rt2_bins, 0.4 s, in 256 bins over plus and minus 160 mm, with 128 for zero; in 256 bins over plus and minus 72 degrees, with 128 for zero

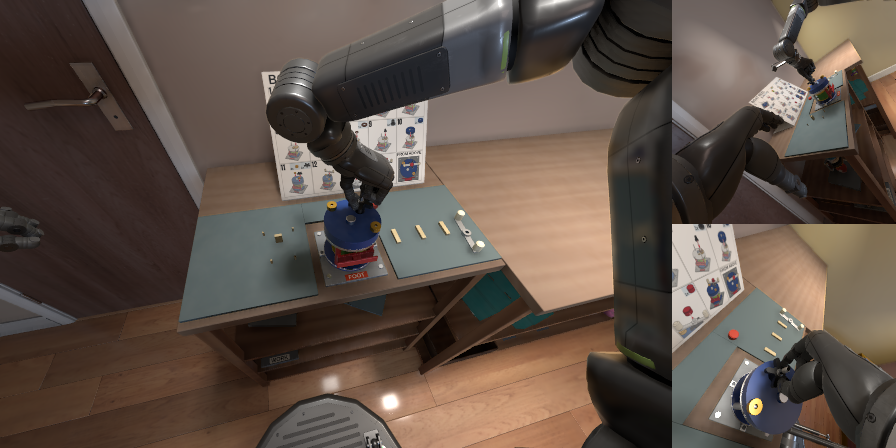R 472 -153 140, 1 0 -100, -2 -100 0, 5, tips 9 33 123, 16 62 125, 7 45 63, -10 43 56, -22 42 51. L 389 345 186, 21 -45 -87, -37 78 -50, 96, tips 15 12 123, 21 -106 124, 4 -106 125, -13 -107 122, -28 -104 102. Base. Head -13 40. Camera 156 -18 461, 63 -17 -76, -22 -97 4

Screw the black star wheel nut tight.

0 128 129 128 128 128 90 255 129 129 128 128 128 128 128 128 128 128 128 128 128 128 128 128 128 128 128 128 128 0 128 128 128 128 128 128 128 128 128 128 128 128 128 128 128 128 128 128 128 128
